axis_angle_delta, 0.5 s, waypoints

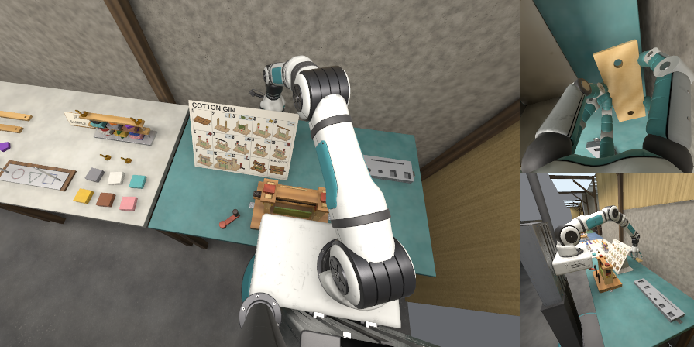R 690 252 878, 0 0 -100, 31 -95 0, 45, tips 0 -11 145, 69 -16 146, 46 55 147, -7 8 145, -4 -1 143. Base. Camera 6 199 1723, 43 7 -90, 16 -99 0

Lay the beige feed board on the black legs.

position: -3.8 -1.0 18.7; rotation: 0.27 -0.96 0.02 0.3; gripper: 3.1; thumb: 0.0 2.0 -1.4; index: -3.9 0.6 -0.4; middle: -2.6 -2.7 -0.3; ring: 1.7 -2.2 -2.2; little: 2.4 0.8 -2.1
base: 0.0 0.0 0.0
